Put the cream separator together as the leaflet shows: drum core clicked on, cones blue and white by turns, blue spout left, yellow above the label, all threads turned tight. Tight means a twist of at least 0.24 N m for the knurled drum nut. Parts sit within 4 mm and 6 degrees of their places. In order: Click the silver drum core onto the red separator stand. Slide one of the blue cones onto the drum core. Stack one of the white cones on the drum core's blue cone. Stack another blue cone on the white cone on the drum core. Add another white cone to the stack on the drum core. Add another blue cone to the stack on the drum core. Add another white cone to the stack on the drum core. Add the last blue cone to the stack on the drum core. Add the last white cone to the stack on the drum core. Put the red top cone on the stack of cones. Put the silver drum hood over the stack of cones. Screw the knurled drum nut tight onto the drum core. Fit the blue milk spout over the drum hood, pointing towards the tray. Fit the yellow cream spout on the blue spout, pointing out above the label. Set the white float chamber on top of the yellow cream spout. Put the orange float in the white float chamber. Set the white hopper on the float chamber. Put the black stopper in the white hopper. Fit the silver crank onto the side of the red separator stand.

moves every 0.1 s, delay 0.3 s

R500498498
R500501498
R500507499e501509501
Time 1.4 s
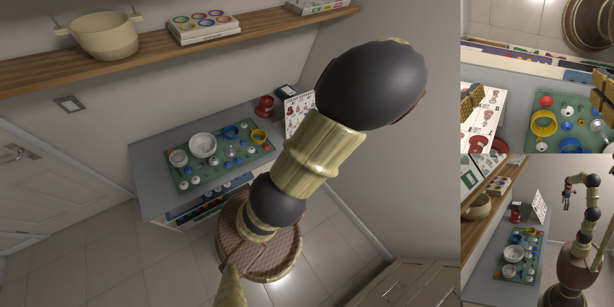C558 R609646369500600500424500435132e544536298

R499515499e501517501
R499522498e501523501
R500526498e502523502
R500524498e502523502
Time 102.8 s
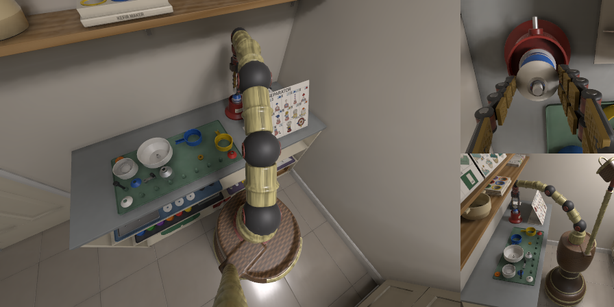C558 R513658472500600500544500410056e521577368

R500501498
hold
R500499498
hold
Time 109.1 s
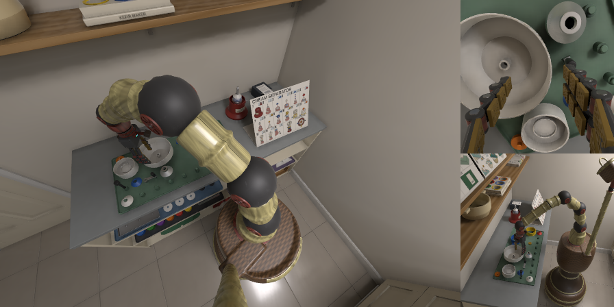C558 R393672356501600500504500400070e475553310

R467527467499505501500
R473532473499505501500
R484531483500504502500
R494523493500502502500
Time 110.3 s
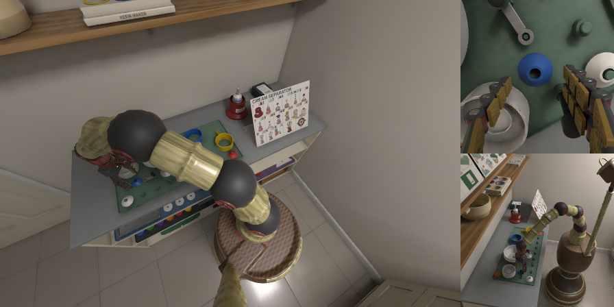C558 R371693334500600500493500400070e455567305

hold
hold
hold
R501504500
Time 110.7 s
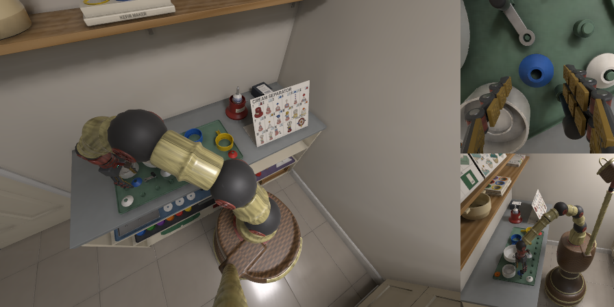C558 R371693335500600500493500400070e455567305

R501511500
R502518500
R501520501
R502516501
R501510500
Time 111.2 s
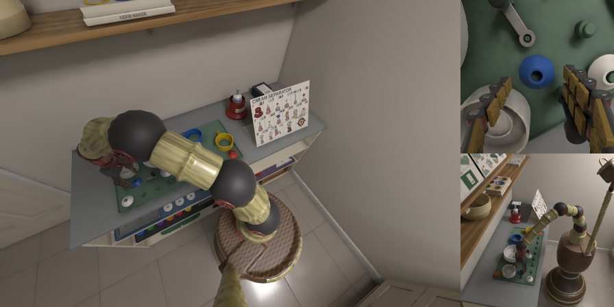C558 R371695335500600500493500400070e454568305

R502504499
R502501499
hold
R502500500500500500490
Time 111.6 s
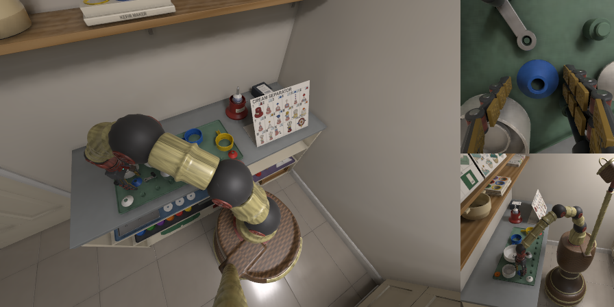C558 R371703335500600500493500400070e452572306

R502500500500500500490
R502500500500500500490
hold
hold
R502500500500500500485
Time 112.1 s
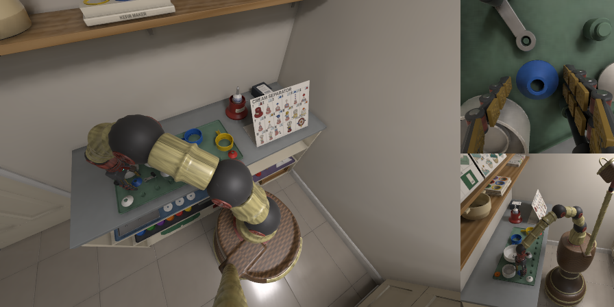C558 R371703335499600500493500400070e452572306

hold
hold
hold
hold
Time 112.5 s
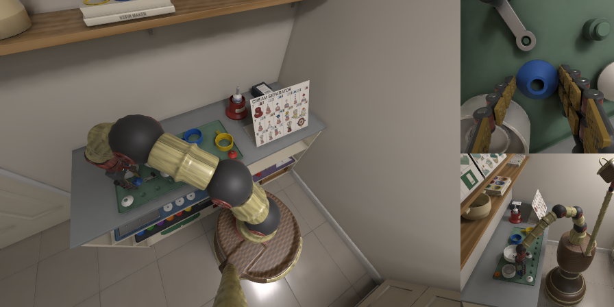C558 R371703335500600500493500400057e452572306

R502501500500500500493
R502501499500500500504
hold
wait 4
R502492500
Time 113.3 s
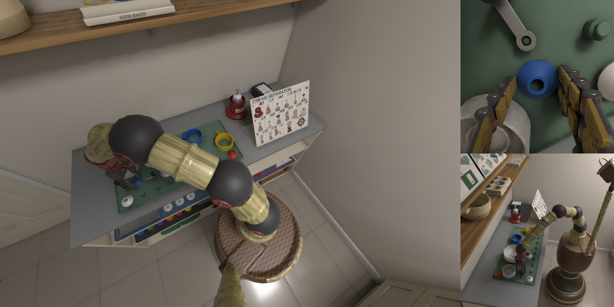C558 R371703335500600500493500400057e452572306

R503482501
R506466505500498500500
R511455509500497500500
R517451516500497500500
R523454522500497500500
R528459527500496499500
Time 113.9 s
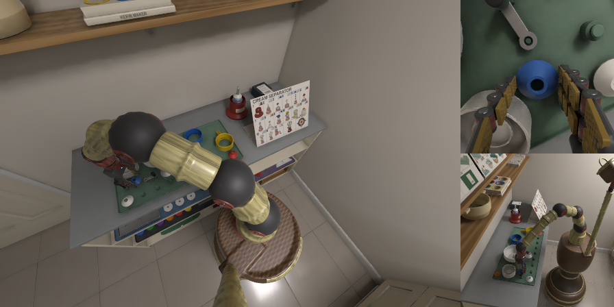C558 R372697336500600500494500400057e455568306

R532462531500496499500
R535467533500496499500
R536471534500497499500
R537474535500496499500
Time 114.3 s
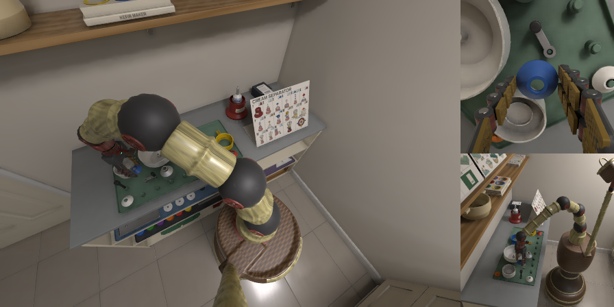C558 R380678344499600500499500400057e466558306

R538476537500496500500
R539479538501496500500
R540480538501497499500
R540482537501497499500
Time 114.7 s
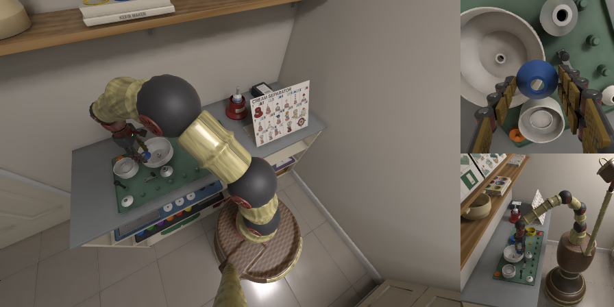C558 R394666358500600500505500400057e477552309

R539483538500497499500
R540484538500497499500
R540485539500497499500
R540487539501496500500
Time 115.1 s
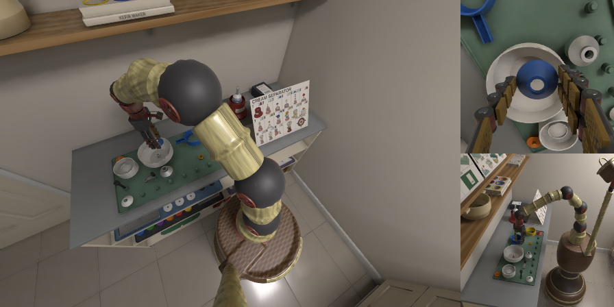C558 R410659373499600500510500400057e486547312

R540488539501496500500
R541489538501497499500
R541490538501497499500
R541491539500497499500
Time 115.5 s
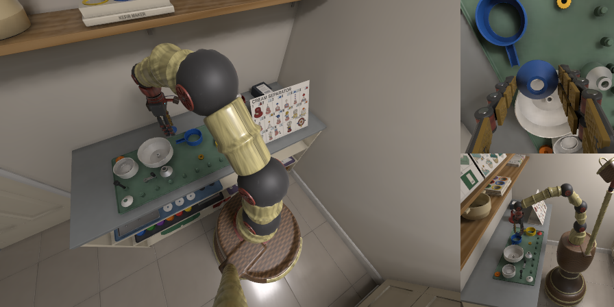C558 R426653389499600499515500401057e493546316

R541491539500497500500
R541492539501497500500
R541492538501497500500
R540493538501497499500
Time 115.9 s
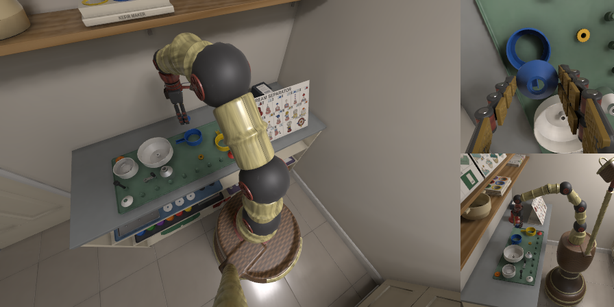C558 R443649405500600499520500402057e498546322

R540493539501497499500
R540495538501496499500
R540495538501496500500
R540496538501497500500
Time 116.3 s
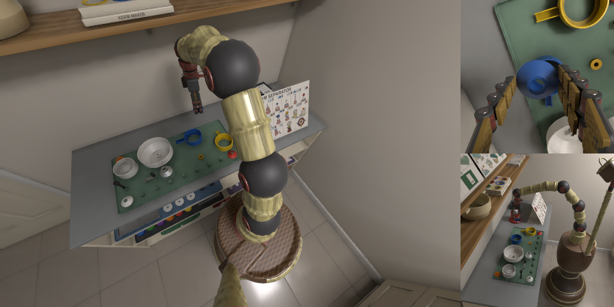C558 R460646421499600500524500403057e503548329

R540496538501497500500
R540498538500496499500
R540498538501496499500
R540499537501496499500
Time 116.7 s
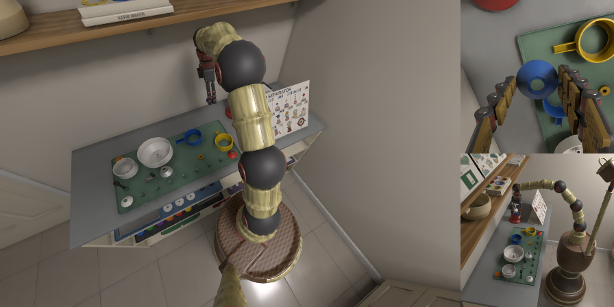C558 R477645437499600500529500404057e508552339

R540499537501496500500
R539501537501496500500
R538504536501496500500
R533507532501495499500
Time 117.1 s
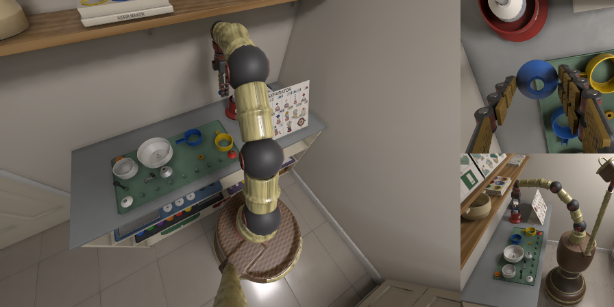C558 R494645453500600499535499406057e513560351

R527509525501495499500
R516511514
R507513505501498500500
R501514500
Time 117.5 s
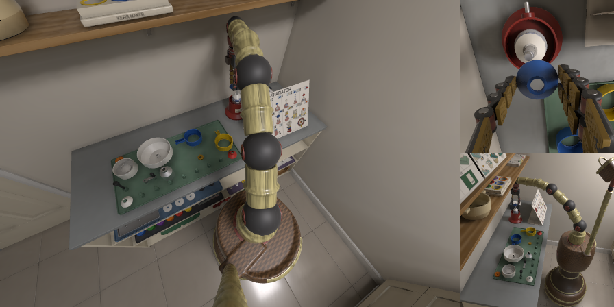C558 R509647468499600499541499409057e519572363

R500514498
R500509498
hold
hold
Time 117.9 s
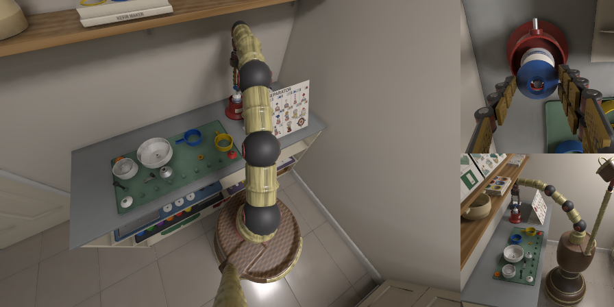C558 R514653472500600500544500410057e521577367

hold
hold
hold
R498498497
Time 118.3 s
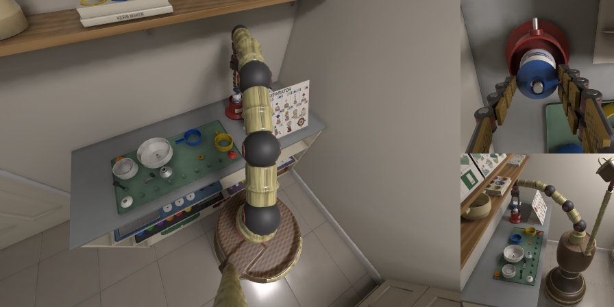C558 R514656472500600500544500410057e521577367

R498497496
hold
hold
hold
R500499499
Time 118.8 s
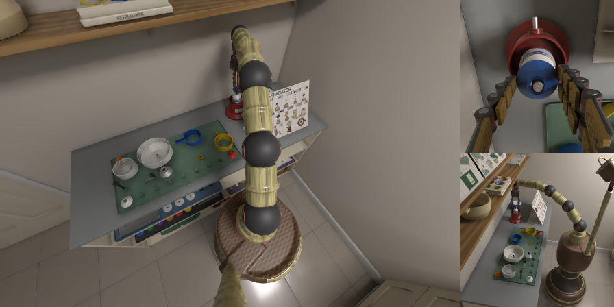C558 R513655472500600500544500410057e521577367

R500501499
R500503498
R500504498
R500502498
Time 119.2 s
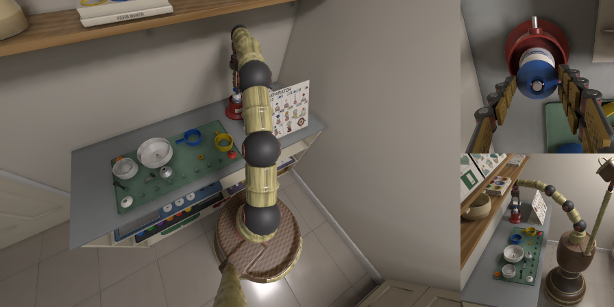C558 R513655472500600500544500410057e521577367

R500500498
R500499498
hold
hold
